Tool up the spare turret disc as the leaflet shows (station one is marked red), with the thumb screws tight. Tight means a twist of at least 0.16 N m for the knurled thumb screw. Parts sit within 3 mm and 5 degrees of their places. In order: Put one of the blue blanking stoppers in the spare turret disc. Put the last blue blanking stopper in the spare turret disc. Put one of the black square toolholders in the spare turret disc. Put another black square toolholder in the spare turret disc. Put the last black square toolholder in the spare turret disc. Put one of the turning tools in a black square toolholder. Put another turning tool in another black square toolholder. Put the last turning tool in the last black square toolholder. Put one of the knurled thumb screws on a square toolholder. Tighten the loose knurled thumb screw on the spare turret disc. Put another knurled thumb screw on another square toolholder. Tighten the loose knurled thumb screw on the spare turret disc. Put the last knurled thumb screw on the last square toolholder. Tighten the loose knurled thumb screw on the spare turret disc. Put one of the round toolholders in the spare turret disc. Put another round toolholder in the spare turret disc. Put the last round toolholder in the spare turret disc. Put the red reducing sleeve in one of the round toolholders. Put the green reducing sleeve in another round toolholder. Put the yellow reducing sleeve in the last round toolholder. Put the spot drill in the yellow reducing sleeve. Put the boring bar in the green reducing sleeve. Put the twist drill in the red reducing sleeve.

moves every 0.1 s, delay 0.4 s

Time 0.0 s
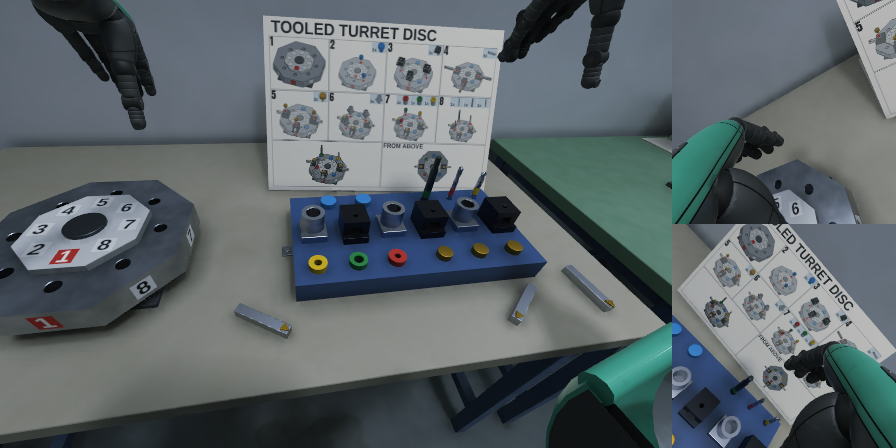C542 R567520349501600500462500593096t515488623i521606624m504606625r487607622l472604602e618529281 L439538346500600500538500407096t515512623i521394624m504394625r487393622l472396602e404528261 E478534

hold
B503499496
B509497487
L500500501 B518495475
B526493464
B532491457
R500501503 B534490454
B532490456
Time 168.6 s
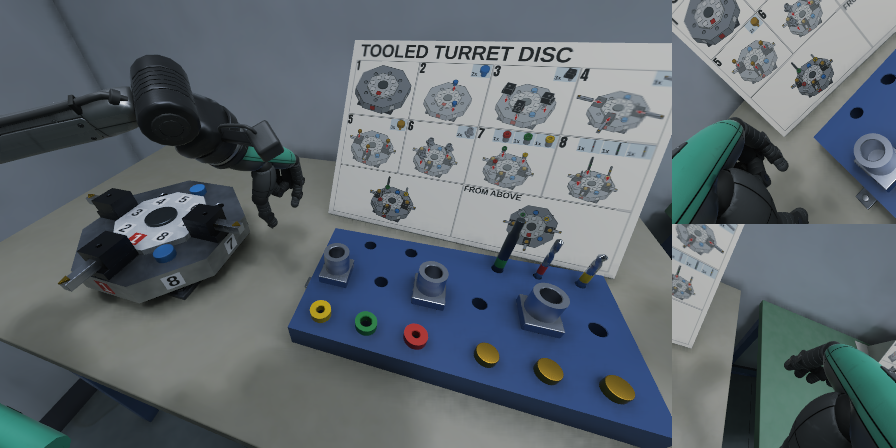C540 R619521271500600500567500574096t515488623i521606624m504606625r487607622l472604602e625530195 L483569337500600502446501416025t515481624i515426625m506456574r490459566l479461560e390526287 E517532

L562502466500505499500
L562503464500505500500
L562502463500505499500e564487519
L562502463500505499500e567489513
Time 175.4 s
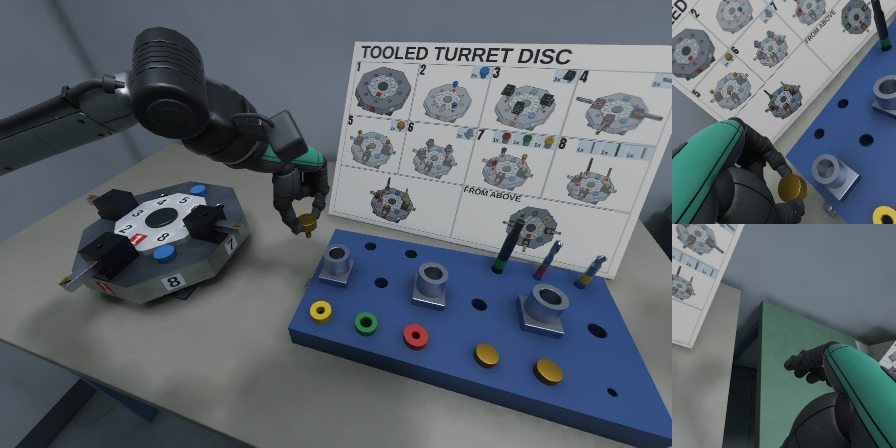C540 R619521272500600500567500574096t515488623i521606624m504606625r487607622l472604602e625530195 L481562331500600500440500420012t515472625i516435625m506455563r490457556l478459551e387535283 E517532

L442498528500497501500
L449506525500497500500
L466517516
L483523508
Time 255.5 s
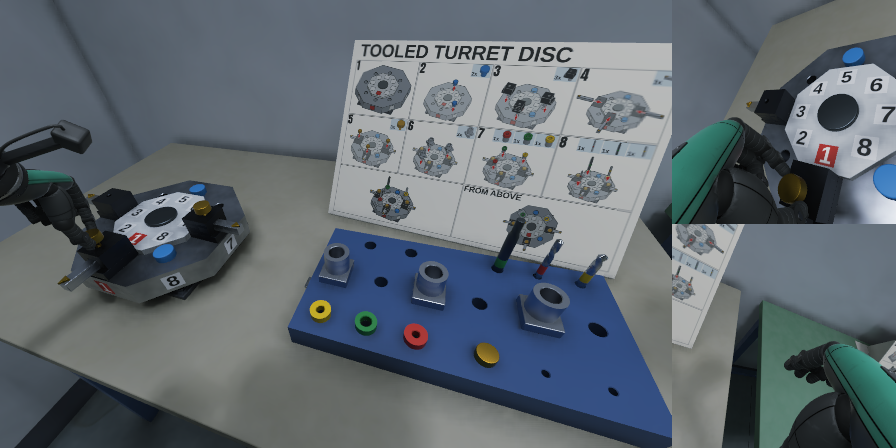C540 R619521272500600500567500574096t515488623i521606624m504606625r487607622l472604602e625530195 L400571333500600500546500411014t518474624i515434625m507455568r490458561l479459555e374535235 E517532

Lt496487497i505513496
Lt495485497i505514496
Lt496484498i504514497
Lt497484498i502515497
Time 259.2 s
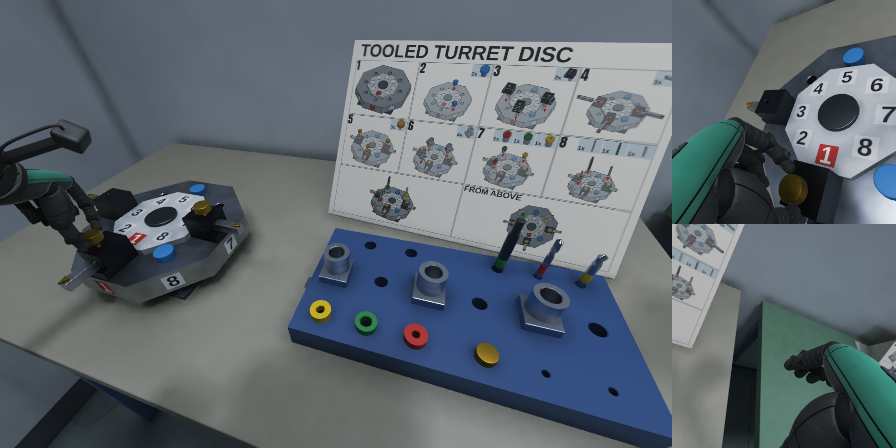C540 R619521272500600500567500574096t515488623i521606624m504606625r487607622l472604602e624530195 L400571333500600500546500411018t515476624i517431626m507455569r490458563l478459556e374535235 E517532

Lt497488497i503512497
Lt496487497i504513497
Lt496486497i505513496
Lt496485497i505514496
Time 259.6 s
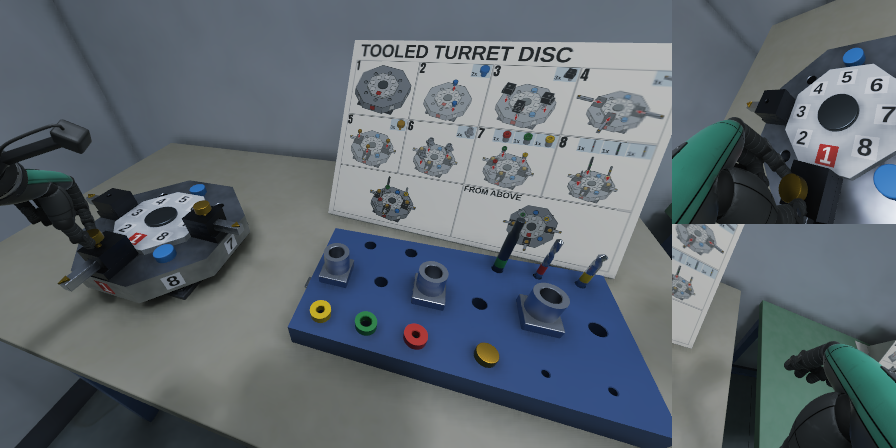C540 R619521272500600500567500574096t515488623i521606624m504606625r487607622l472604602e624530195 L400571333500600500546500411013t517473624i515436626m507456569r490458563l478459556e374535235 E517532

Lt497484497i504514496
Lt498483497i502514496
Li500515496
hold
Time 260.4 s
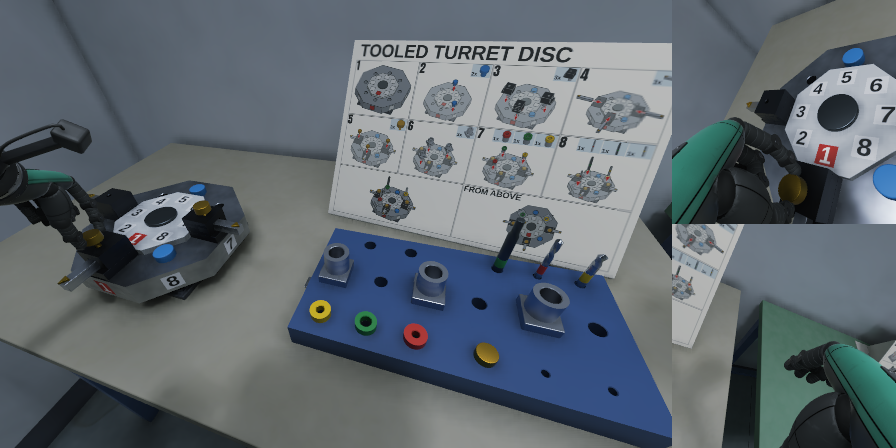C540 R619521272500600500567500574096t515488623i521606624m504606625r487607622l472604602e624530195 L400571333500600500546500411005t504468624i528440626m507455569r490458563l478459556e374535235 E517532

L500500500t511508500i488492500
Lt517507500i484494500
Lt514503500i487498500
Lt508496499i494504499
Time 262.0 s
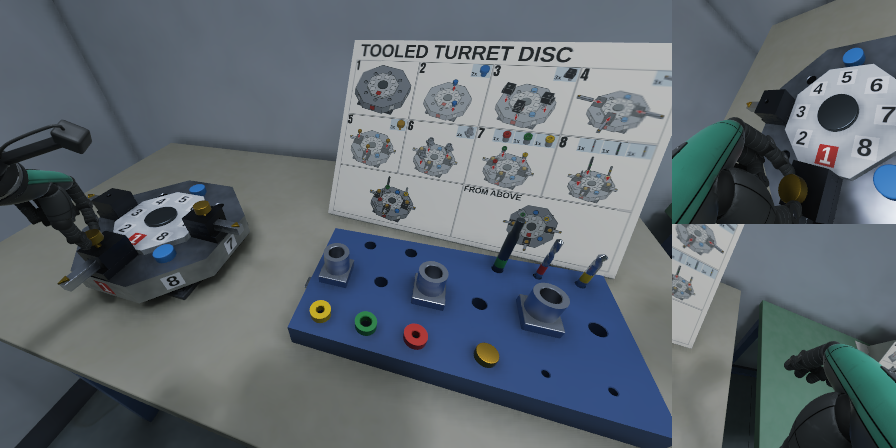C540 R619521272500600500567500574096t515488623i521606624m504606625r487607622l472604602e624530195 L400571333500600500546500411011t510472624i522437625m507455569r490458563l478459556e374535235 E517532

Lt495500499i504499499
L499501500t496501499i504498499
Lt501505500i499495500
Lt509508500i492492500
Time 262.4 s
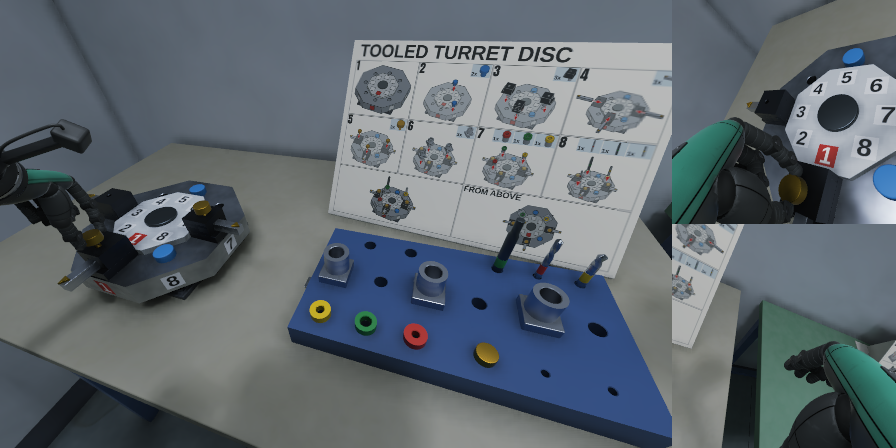C540 R619521272500600500567500574096t515488623i521606624m504606625r487607622l472604602e624530195 L400571333500600500546500411005t503468625i528441626m507455569r490458563l478459556e374535235 E517532

Lt515508500i485493500
Lt516505500i486495500
Lt510499499i491502499
Lt505492499i498509499
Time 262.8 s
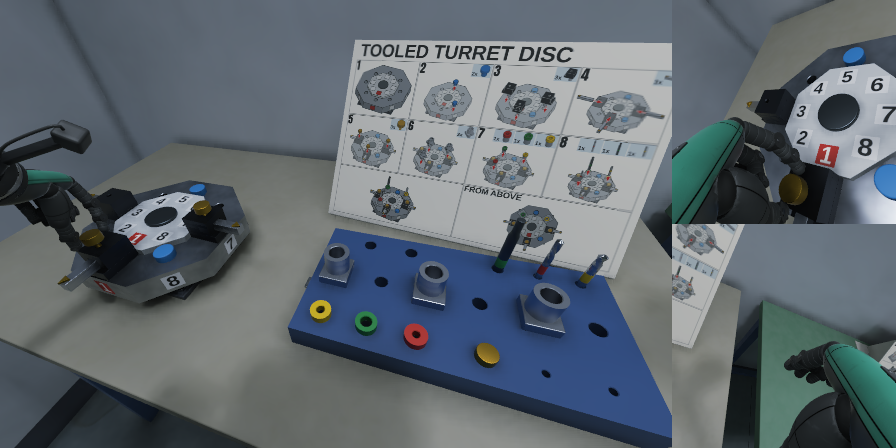C540 R619521272500600500567500574096t515488623i521606624m504606625r487607622l472604602e625530195 L400572333500600500546500411009t500470624i531437626m507455569r490458563l478459556e374535235 E517532

Lt501486498i501514498
Lt498487498i502513498
Lt497488497i502512497
Lt497488497i503512496
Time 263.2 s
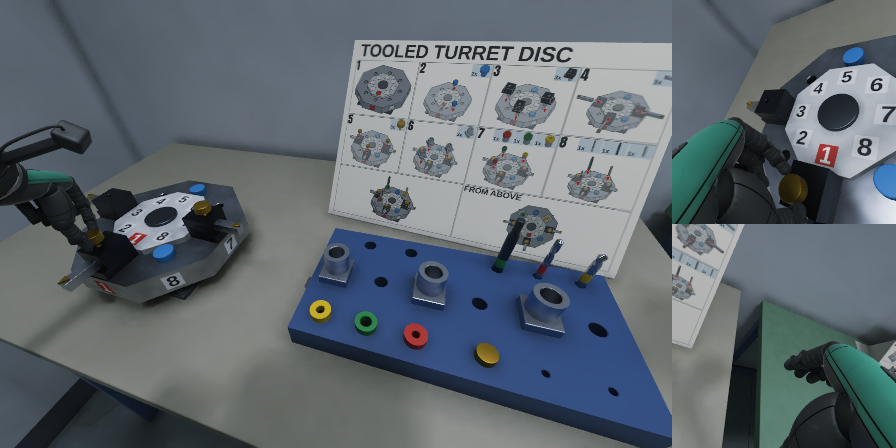C540 R619521272500600500567500574096t515488623i521606624m504606625r487607622l472604602e625530195 L400572333500600500546500411016t517475624i515433625m507455569r490458563l478459556e374535235 E517532

Lt496487497i504513496
Lt496486497i505513496
Lt496485497i505513496
Lt497484497i504514496
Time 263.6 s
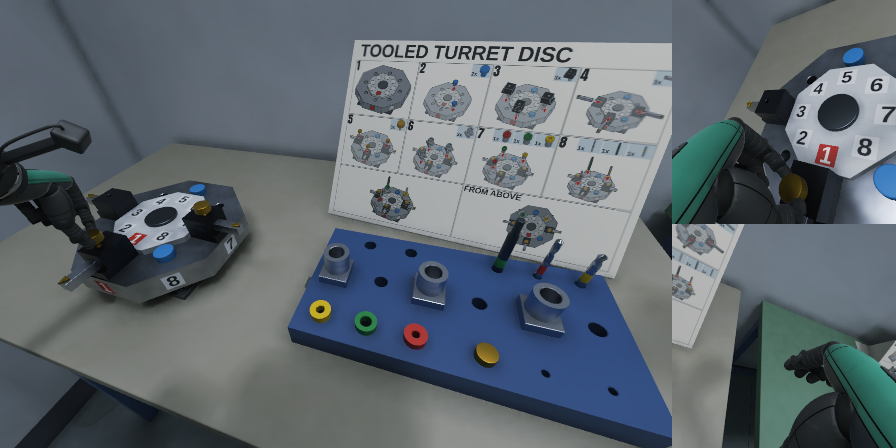C540 R619521272500600500567500574096t515488623i521606624m504606625r487607622l472604602e624530195 L400571333500600500546500411012t516473624i516436626m507455569r490458563l478459556e374535235 E517532

Lt498484497i502515496
Lt500484498
Lt496496500i502503500
Lt496499500i503500500
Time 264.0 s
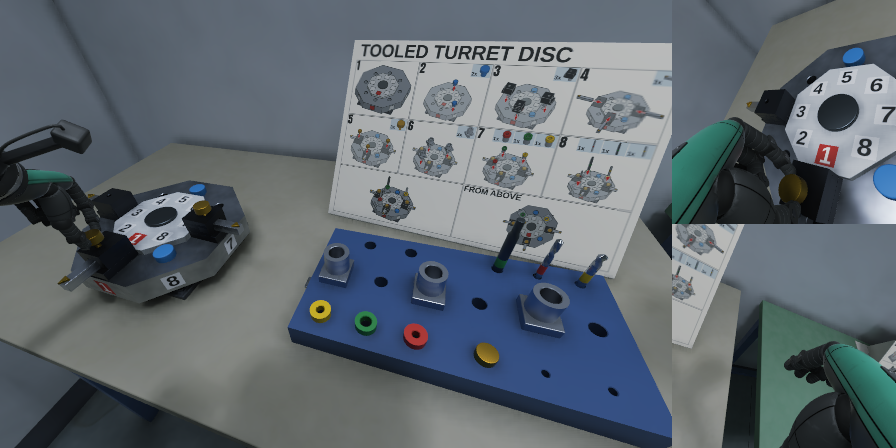C540 R619521272500600500567500574096t515488623i521606624m504606625r487607622l472604602e624530195 L400571333500600500546500411010t509471624i524437626m507455569r490458563l478459556e374535235 E517532

Lt495501500i504498500
Lt499503500i501497500
Lt506507500i495493500
Lt513508500i487492500
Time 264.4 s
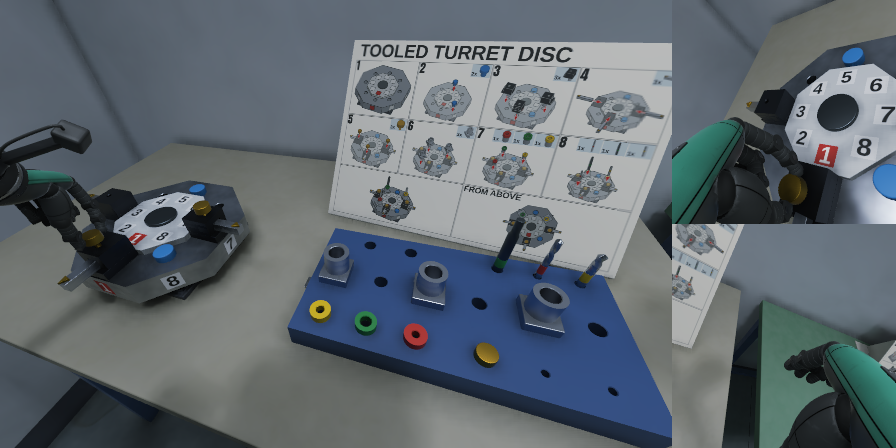C540 R619521272500600500567500574096t515488623i521606624m504606625r487607622l472604602e624530195 L400571333500600500546500411005t502468624i530440626m507455569r490458563l478459556e374535235 E517532

Lt516506500i484494500
L500500500t512502499i488499499
Lt506495499i495506499
Lt502488498i500512498
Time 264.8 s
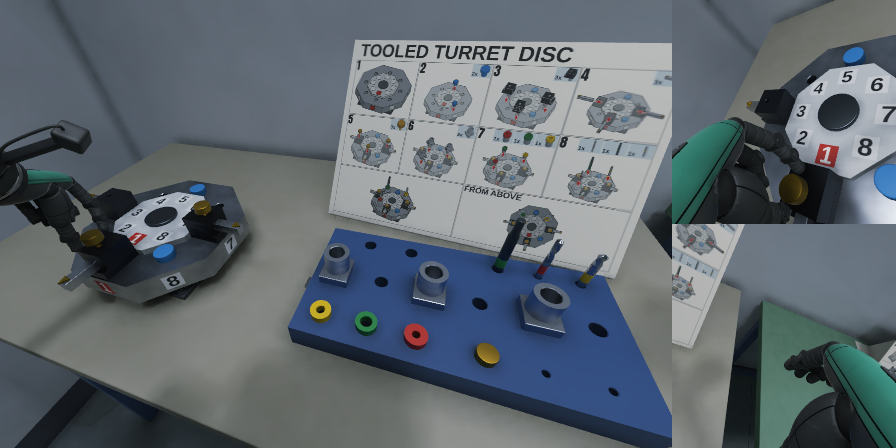C540 R619521272500600500567500574096t515488623i521606624m504606625r487607622l472604602e625530195 L400572333500600500546500411012t503472624i529435626m507455569r490458563l478459556e374535235 E517532

Lt501486497i502514497
Lt498487497i502512497
Lt497488497i503512497
Lt496487497i504512497
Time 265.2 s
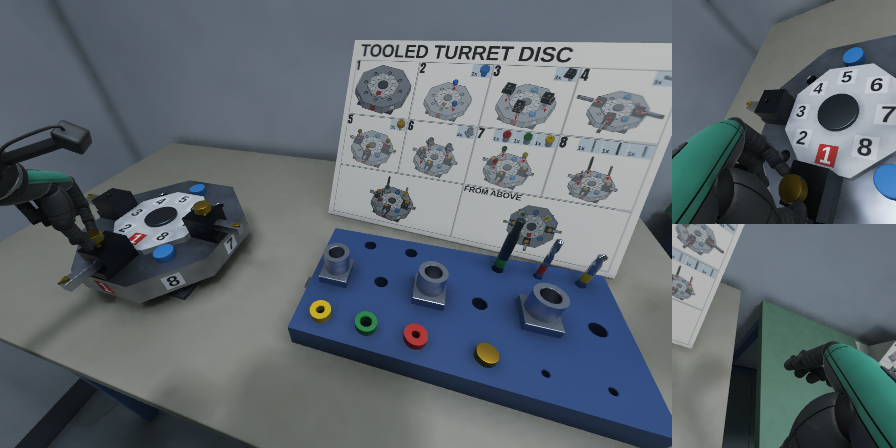C540 R619521272500600500567500574096t515488623i521606624m504606625r487607622l472604602e625530195 L400572333500600500546500411014t517474624i515434625m507456569r490458563l478459556e374535235 E517532

Lt496486497i505513497
Lt496485497i505513496
Lt497484497i504514496
Lt498484497i503515496
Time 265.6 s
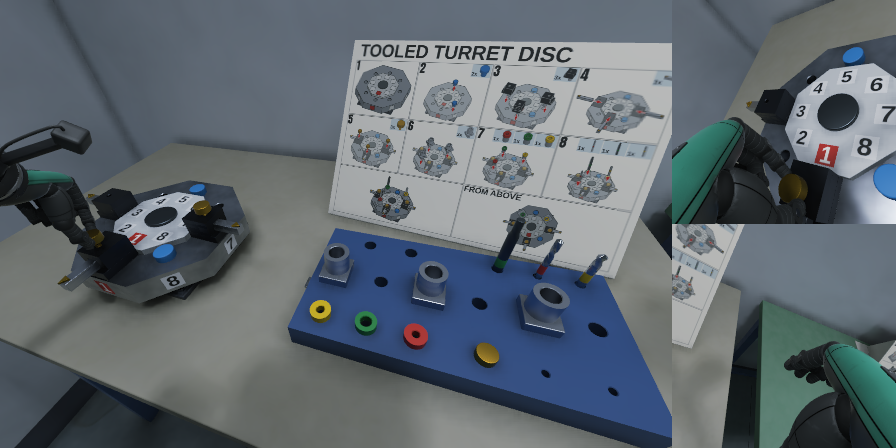C540 R619521272500600500567500574096t515488623i521606624m504606625r487607622l472604602e624530195 L400572333500600500546500411012t515473624i516436625m507456569r490458563l478459556e374535235 E517532

Lt500484498
Lt501484498i498514496
Lt496498500i502501500
Lt495501500i504499500
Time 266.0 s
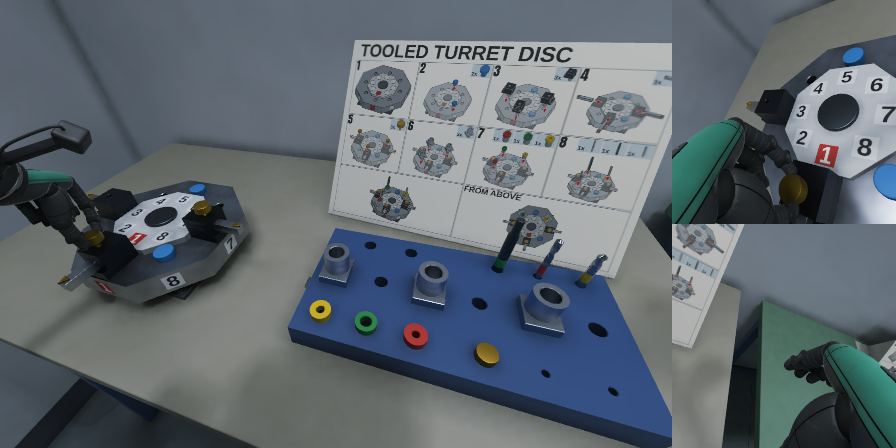C540 R619521272500600500567500574096t515488623i521606624m504606625r487607622l472604602e624530195 L400572333500600500546500411009t507471624i525438626m507455569r490458563l478459556e374535235 E517532

Lt497502500i503497500
Lt502505500i498494500
Lt510508500i490492500
Lt516508500i485493500
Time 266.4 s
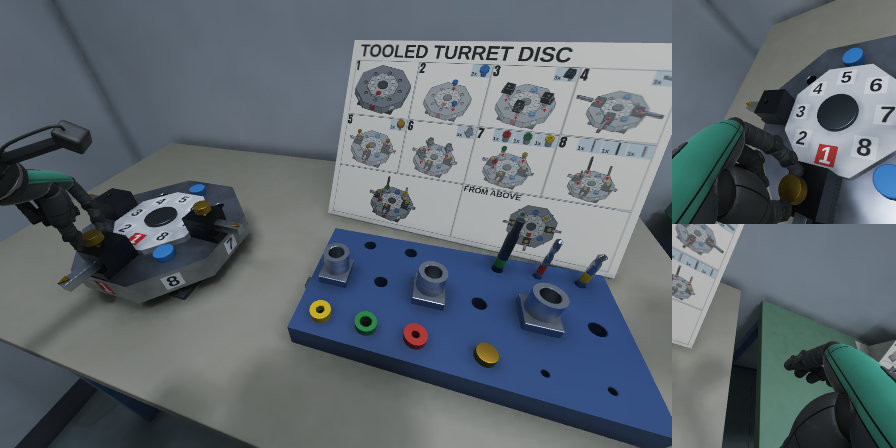C540 R619521272500600500567500574096t515488623i521606624m504606625r487607622l472604602e624530195 L400571333500600500546500411005t501468624i530441626m507455569r490458563l478459556e374535235 E517532

Lt515504500i487497500
Lt509498499i492503499
Lt503490498i498510498
Lt501486497i501514497
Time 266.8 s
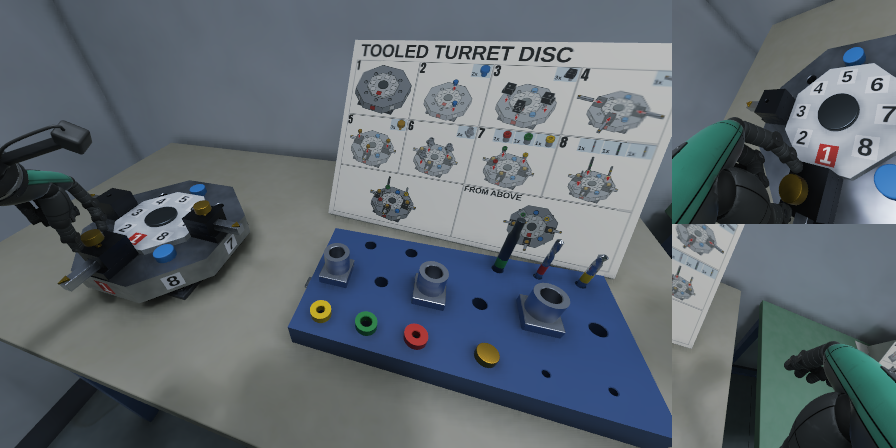C540 R619521272500600500567500574096t515488623i521606624m504606625r487607622l472604602e625530195 L400572333500600500546500411014t506474624i525433626m507455569r490458563l478459556e374535235 E517532

Lt498487497i502513497
hold
Lt497487497i504512497
Lt496487497i505513497
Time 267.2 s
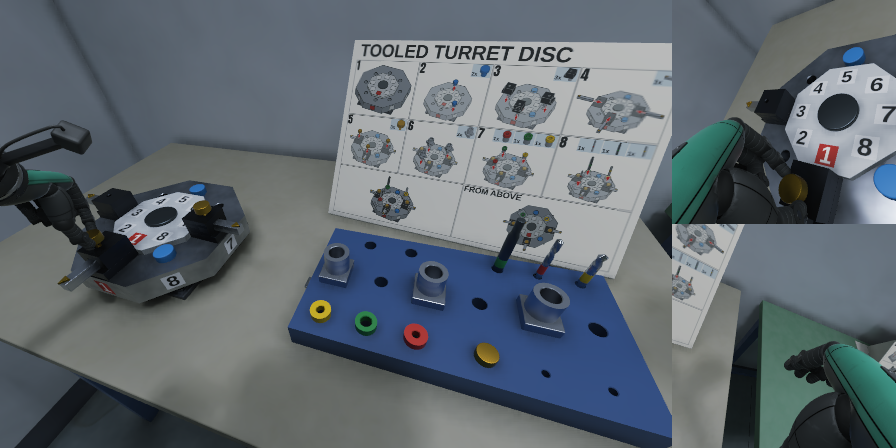C540 R619521272500600500567500574096t515488623i521606624m504606625r487607622l472604602e625530195 L400572333500600500546500411013t517473624i515435625m507456569r490458563l478459556e374535235 E517532

Lt495485497i505513497
Lt496484497i504514496
Lt497484497i503514496
Lt499483497i502515496
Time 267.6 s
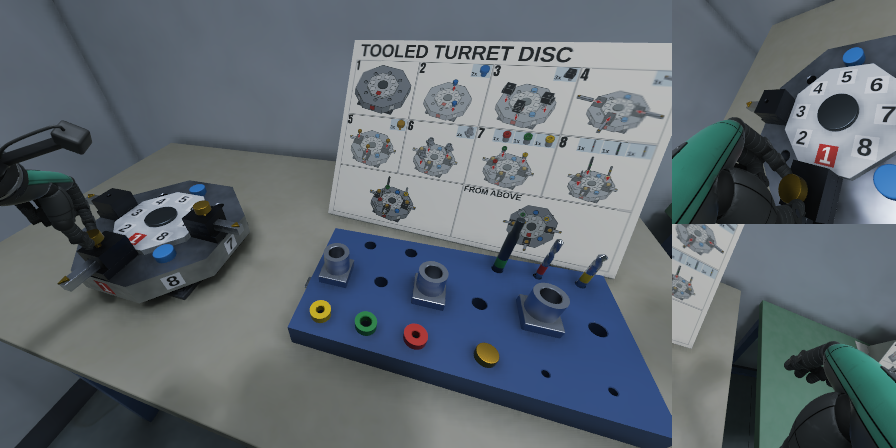C540 R619521272500600500567500574096t515488623i521606624m504606625r487607622l472604602e624530195 L400572333500600500546500411012t514473624i518436626m507455569r490458563l478459556e374535235 E517532

Lt501484498
Lt496496500i503503500
Lt496500500i504499500
Lt496501500i504498500
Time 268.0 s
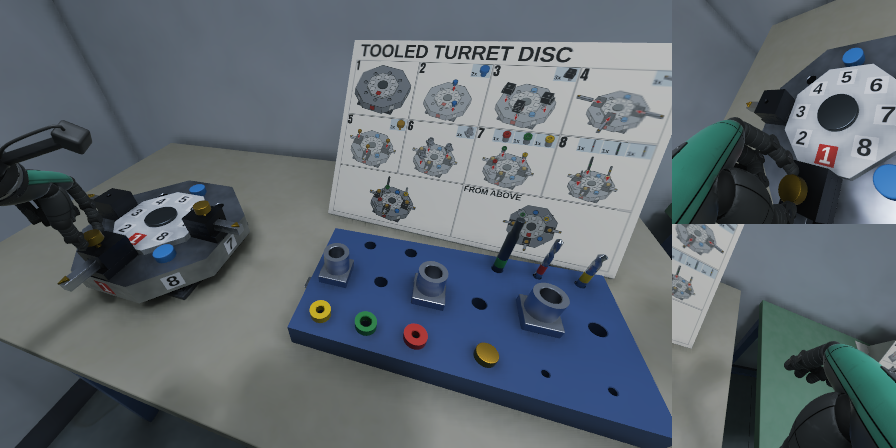C540 R619521272500600500567500574096t515488623i521606624m504606625r487607622l472604602e624530195 L400572333500600500546500411007t505469624i527439626m507455569r490458563l478459556e374535235 E517532

Lt500504500i500496500
Lt507507500i493493500
Lt514508500i486492500
Lt516506500i485495500
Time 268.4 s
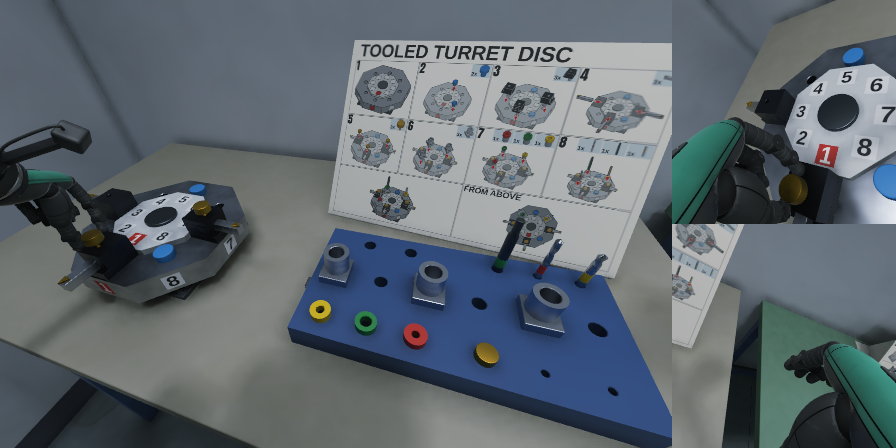C540 R619521272500600500567500574096t515488623i521606624m504606625r487607622l472604602e624530195 L400572333500600500546500411006t500468624i532440626m507455569r490458563l478459556e374535235 E517532

Lt511501499i490500499
L500500500t505493499i496507499
Lt502487498i501513498
Lt501486497i502514497
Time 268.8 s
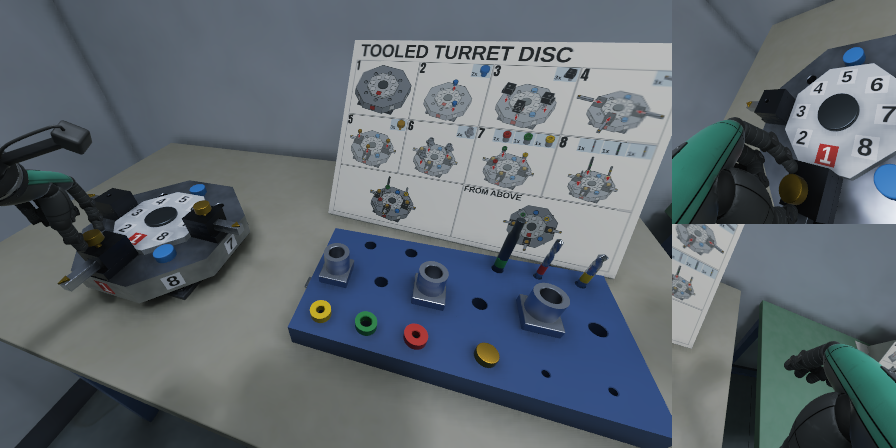C540 R619521272500600500567500574096t515488623i521606624m504606625r487607622l472604602e624530195 L400572333500600500546500411017t512476624i519432626m507455569r490458563l478459556e374535235 E517532

Lt498488497
Lt497488497i503512497
Lt496487497i504513496
Lt496486497i505513496
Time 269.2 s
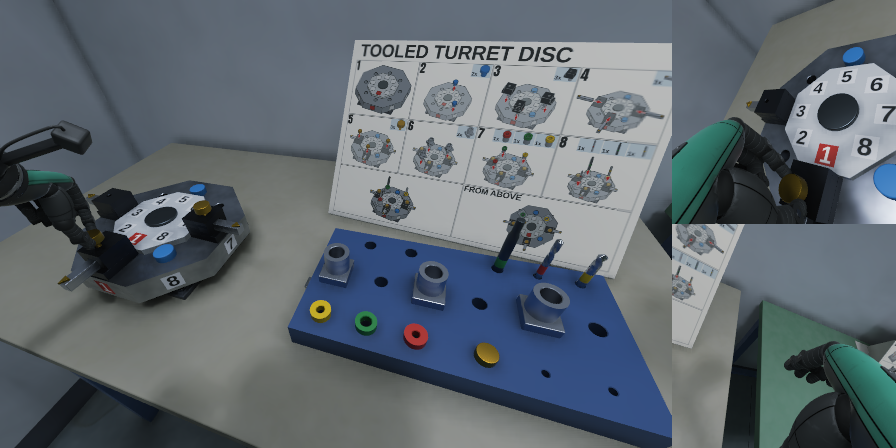C540 R619521272500600500567500574096t515488623i521606624m504606625r487607622l472604602e625530195 L400572333500600500546500411013t517473624i515436626m507455569r490458563l478459556e374535235 E517532

Lt496485497i504514496
Lt497484497i504514496
Lt498483497i502514496
Lt500484498i501514497
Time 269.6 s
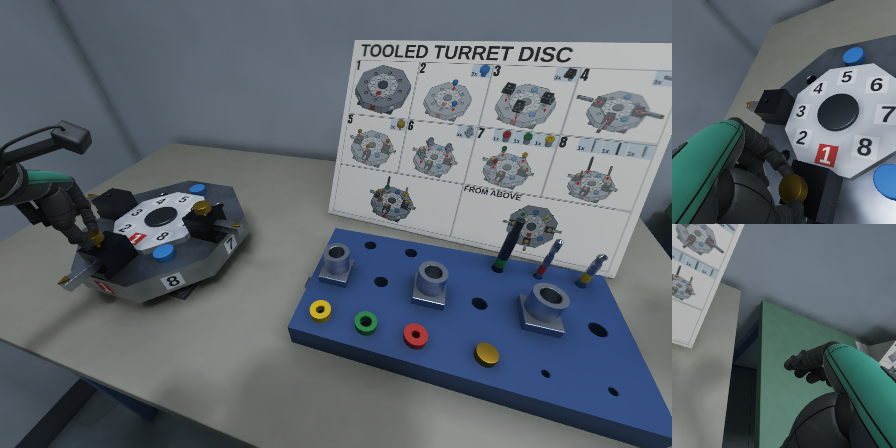C540 R619521272500600500567500574096t515488623i521606624m504606625r487607622l472604602e624530195 L400572333500600500546500411012t512473624i520436626m507455569r490458563l478459556e374535235 E517532

Lt502485498i498514497
Lt496498500i503501500
Lt495501500i504498500
Lt497503500i502496500
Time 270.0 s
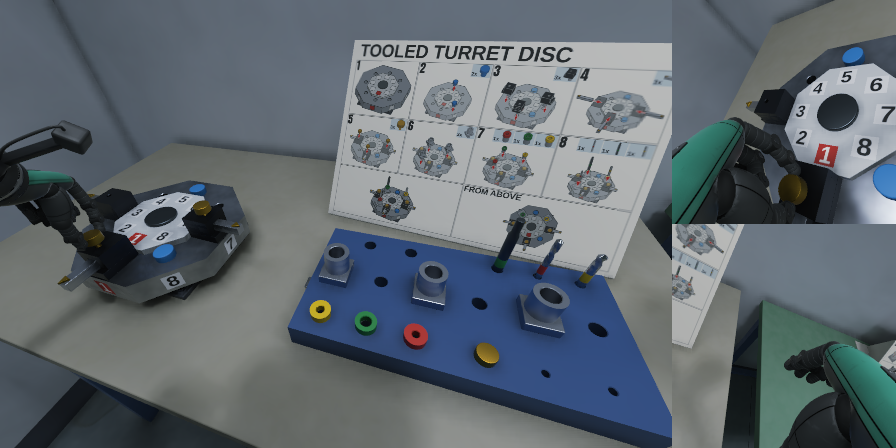C540 R619521272500600500567500574096t515488623i521606624m504606625r487607622l472604602e624530195 L400572333500600500546500411006t504469624i528440626m507455569r490458563l478459556e374535235 E517532

Lt504506500i497493500
Lt512508500i489492500
Lt516507500i484494500
Lt513503499i487498499
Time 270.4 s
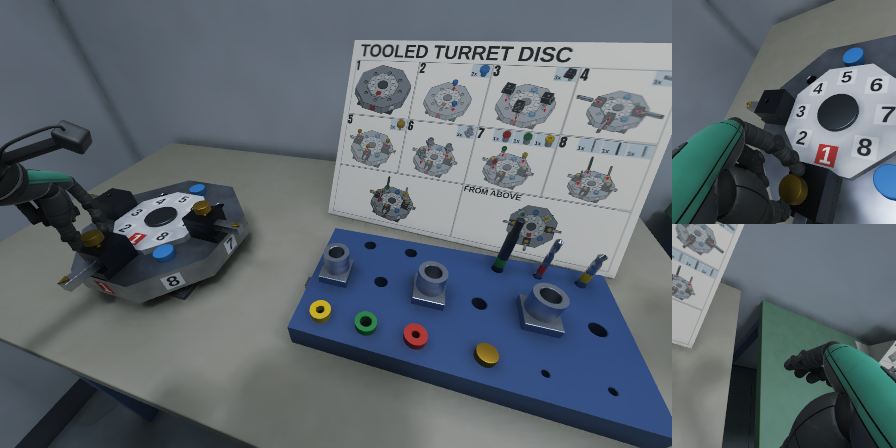C540 R619521272500600500567500574096t515488623i521606624m504606625r487607622l472604602e625530195 L400572333500600500546500411006t499468624i532439626m507455569r490458563l478459556e374535235 E517532

Lt508496499i494505499
Lt503489498i499511498
Lt501486497i502514497
Lt498487497i502512497
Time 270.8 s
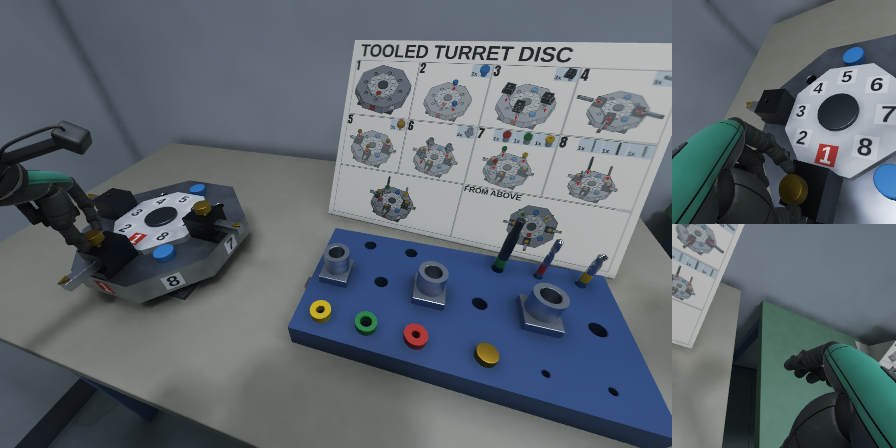C540 R619521272500600500567500574096t515488623i521606624m504606625r487607622l472604602e624530195 L400572333500600500546500411018t515476624i517432626m507455569r490458563l478459556e374535235 E517532

Lt497488497
Lt496487497i503512497
Lt496486497i504513496
Lt496485497i505513496
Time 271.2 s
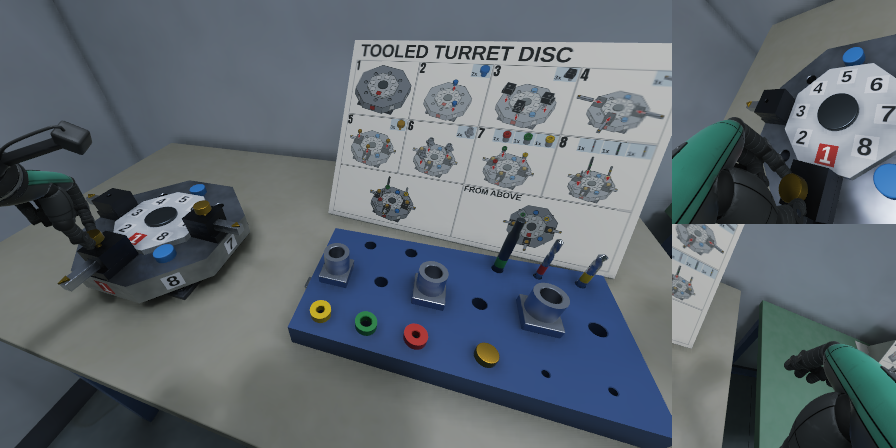C540 R619521272500600500567500574096t515488623i521606624m504606625r487607622l472604602e625530195 L400572333500600500546500411013t517473624i515436625m507455569r490458563l478459556e374535235 E517532

Lt497484497i505514496
Lt498484497i504514496
Lt499484498i502515497
Lt501484498
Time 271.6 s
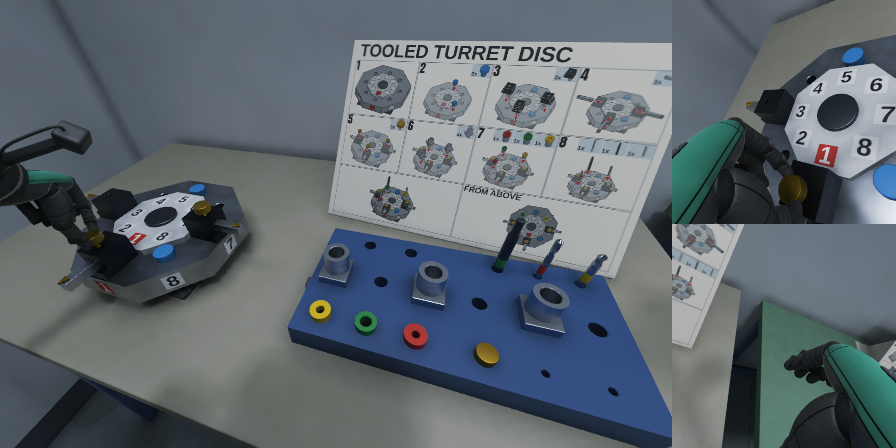C540 R619521272500600500567500574096t515488623i521606624m504606625r487607622l472604602e624530195 L400572333500600500546500411012t511472624i520436626m507455569r490458563l478459556e374535235 E517532

Lt496497500i503502500
Lt495500500i504499500
Lt496501499i503498499
Lt501504500i499495500
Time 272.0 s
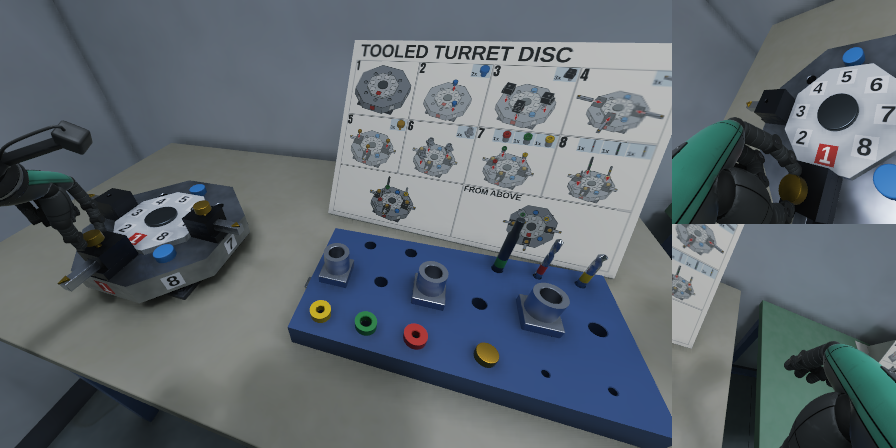C540 R619521272500600500567500574096t515488623i521606624m504606625r487607622l472604602e624530195 L400572333500600500546500411005t504468624i529441626m507455569r490458563l478459556e374535235 E517532

Lt509508500i492492500
Lt515508500i485492500
Lt516506500i485495500
L500500500t510499499i491502499
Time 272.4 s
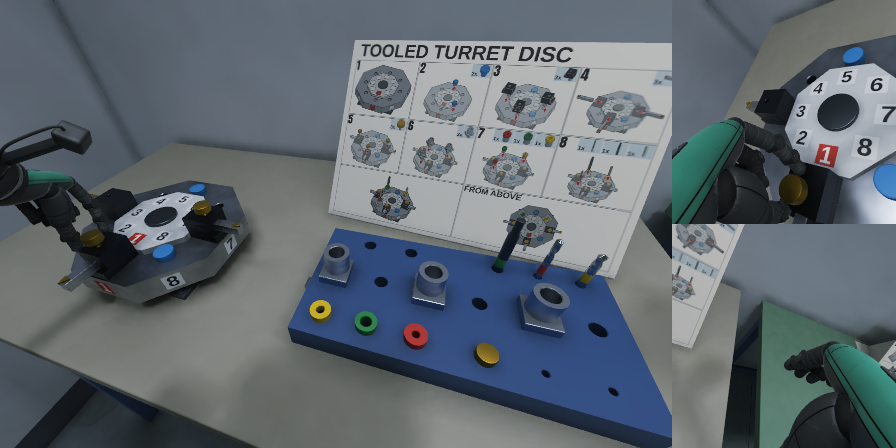C540 R619521272500600500567500574096t515488623i521606624m504606625r487607622l472604602e625530195 L400572333500600500546500411007t499469624i532439625m507455569r490458563l478459556e374535235 E517532

Lt505492499i498509499
Lt501486497i501514497
Lt498487497i502513497
Lt497488497
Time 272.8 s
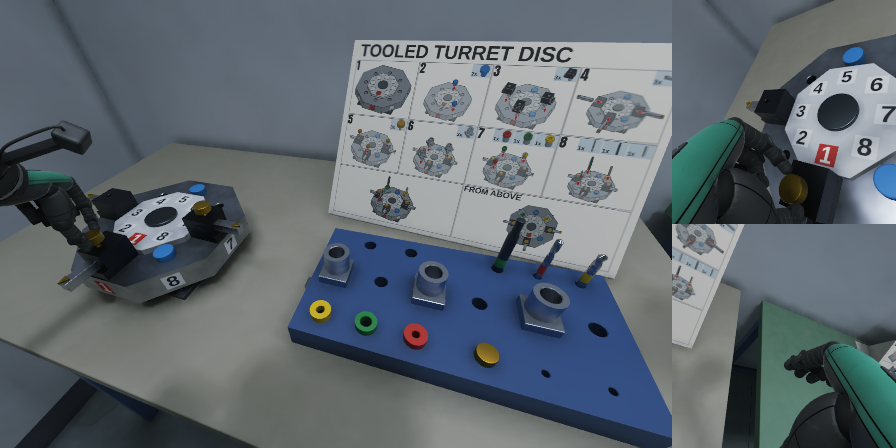C540 R619521272500600500567500574096t515488623i521606624m504606625r487607622l472604602e624530195 L400572333500600500546500411018t517476624i515431626m507455569r490458563l478459556e374535235 E517532

Lt497488497i503512497
Lt496487497i504512496
Lt496486497i505513496
Lt496485497i505513496
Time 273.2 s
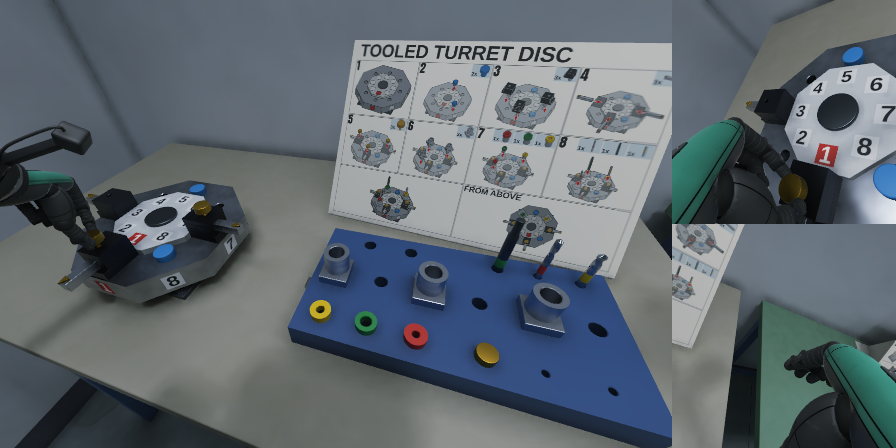C540 R619521272500600500567500574096t515488623i521606624m504606625r487607622l472604602e624530195 L400572333500600500546500411013t516473624i516436625m507455569r490458563l478459556e374535235 E517532

Lt497484498i504514497
Lt498483498i502515497
hold
Lt496496500i503503500
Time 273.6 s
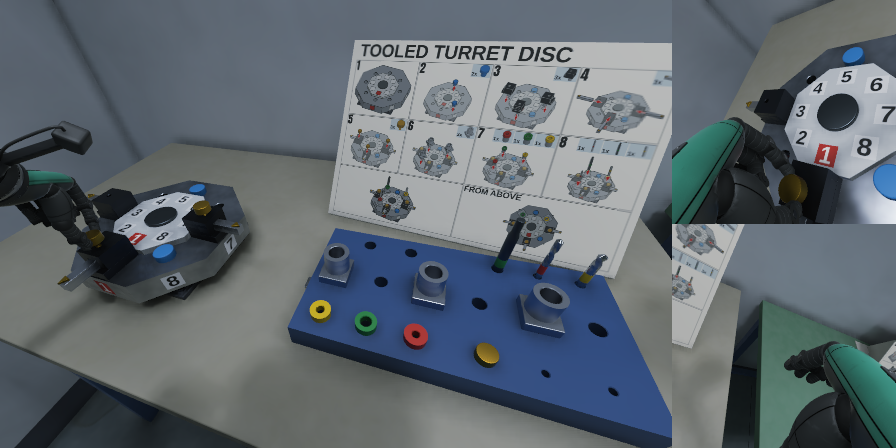C540 R619521272500600500567500574096t515488623i521606624m504606625r487607622l472604602e624530195 L400572333500600500546500411011t510472624i522437625m507455569r490458563l478459556e374535235 E517532

Lt495499499i503500499
Lt495501499i504498499
Lt498502499i501496499
Lt506506500i495493500
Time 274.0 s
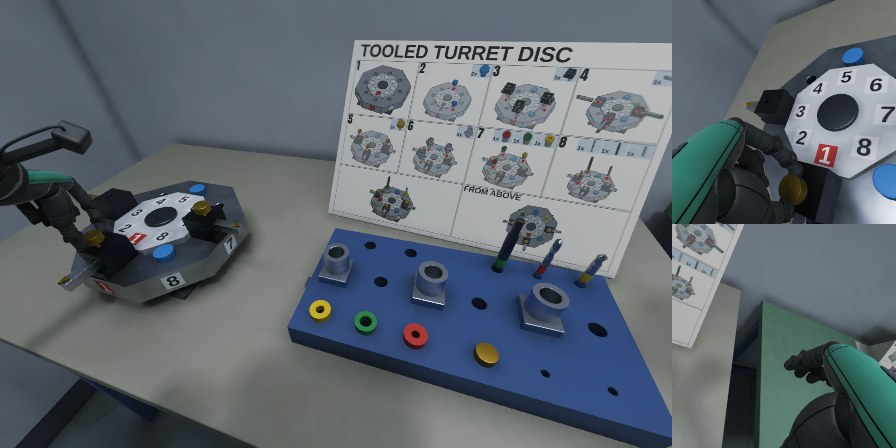C540 R619521272500600500567500574096t515488623i521606624m504606625r487607622l472604602e624530195 L400572333500600500546500411005t503468624i529441626m507455569r490458563l478459556e374535235 E517532

Lt513508500i487492500
Lt517507500i484494500
Lt513502500i489499500
Lt506495499i495506499
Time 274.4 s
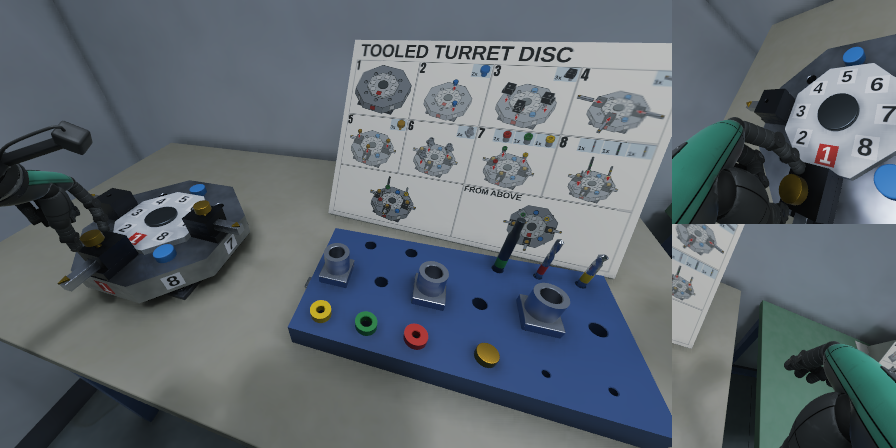C540 R619521272500600500567500574096t515488623i521606624m504606625r487607622l472604602e625530195 L400572333500600500546500411009t501470624i531437625m507455569r490458563l478459556e374535235 E517532

Lt502488498i500513498
Lt500486498i501514498
Lt498487498i502512498
L500500500t497488497i503512497
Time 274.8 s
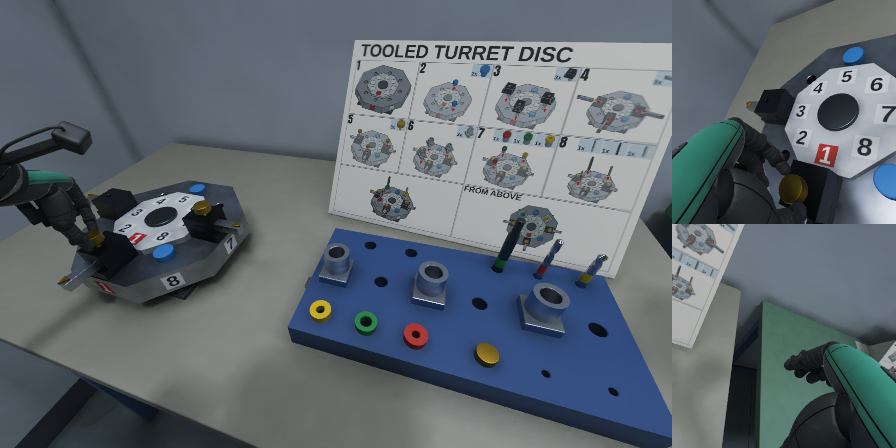C540 R619521272500600500567500574096t515488623i521606624m504606625r487607622l472604602e625530195 L400572333500600500546500411016t517475624i515433625m507455569r490458563l478459556e374535235 E517532

Lt496487497i504512496
Lt496486497i505513496
Lt496485497i505513496
Lt496484497i504514496
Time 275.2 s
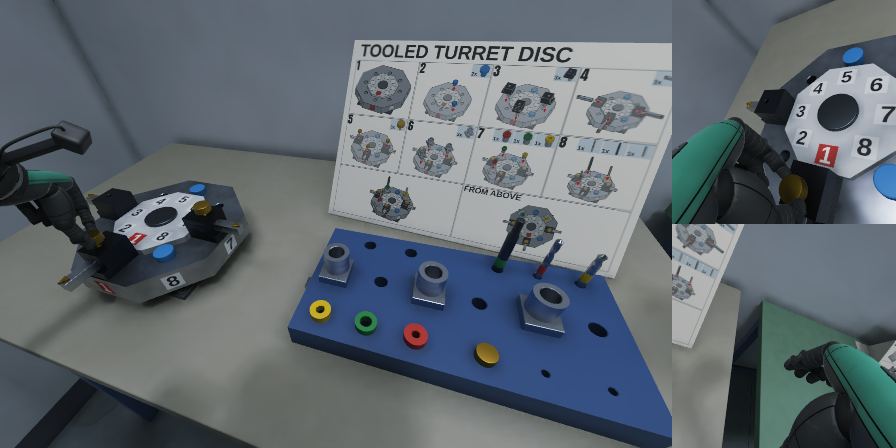C540 R619521272500600500567500574096t515488623i521606624m504606625r487607622l472604602e624530195 L400572333500600500546500411012t516473624i516436626m507456569r490458563l478459556e374535235 E517532

Lt497483497i502515496
Li500515496
Lt502484498
Lt497498500i504502500
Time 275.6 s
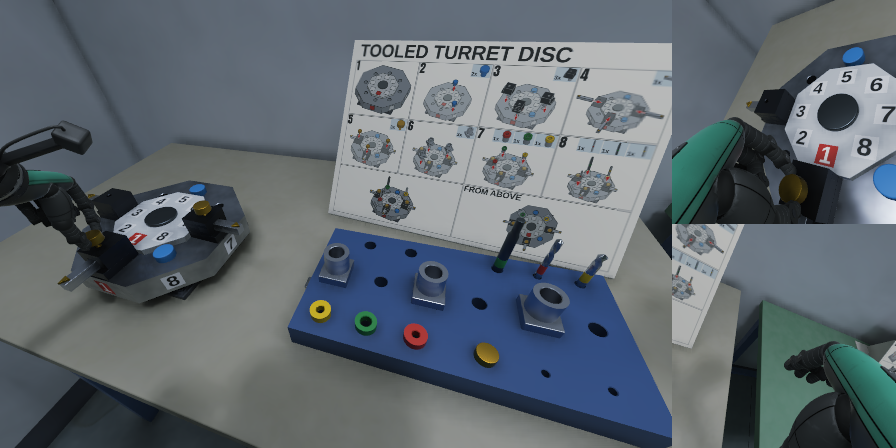C540 R619521272500600500567500574096t515488623i521606624m504606625r487607622l472604602e624530195 L400572333500600500546500411010t509471624i524437626m507455569r490458563l478459556e374535235 E517532

Lt495501500i505499500
Li504498500
Lt502505500i498494500
Lt511508500i490492500
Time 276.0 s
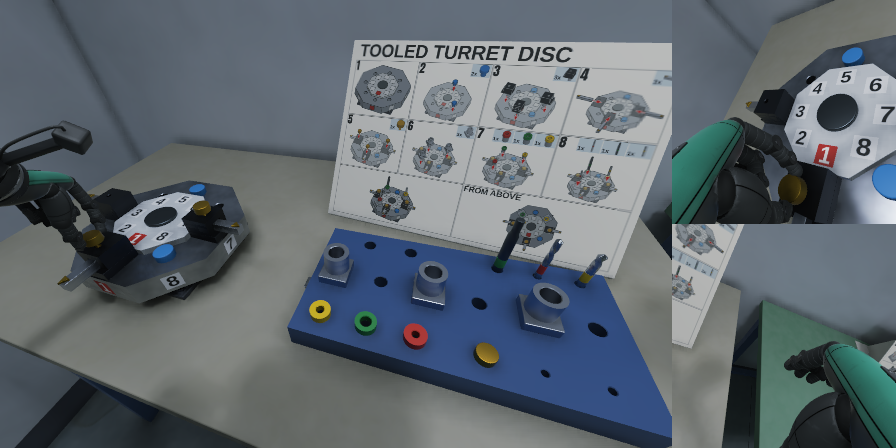C540 R619521272500600500567500574096t515488623i521606624m504606625r487607622l472604602e624530195 L400572333500600500546500411005t502468624i529441626m507455569r490458563l478459556e374535235 E517532

Lt516508500i484493500
Lt515504500i486497500
Lt509498499i493503499
Lt504490498i499510498
